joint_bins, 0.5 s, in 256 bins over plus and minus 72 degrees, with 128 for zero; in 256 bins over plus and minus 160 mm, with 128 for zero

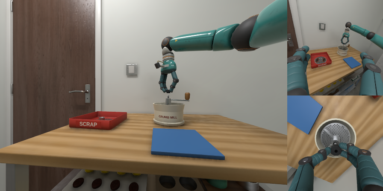R joints 116 77 -71 73 -81 105 -162, 577 -367 172, 0 -1 -100, 99 12 0, 20, tips 0 -18 145, 12 18 146, -12 19 146. L joints 46 58 29 131 -76 61 -90, 440 179 318, 48 -87 -7, -87 -49 8, 126, tips 0 75 145, 12 -74 147, -12 -74 147. Torso joints 393. Base. Head -25 0. Camera 178 -38 141, 91 -42 0, -42 -91 0

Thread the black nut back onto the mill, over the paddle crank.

126 129 128 130 128 126 129 9 128 128 128 128 128 128 128 128 128 128 128 128 128 128 128 128 255 128 128 128 128 128 128 128 128 128 128 128 128 128 128 128
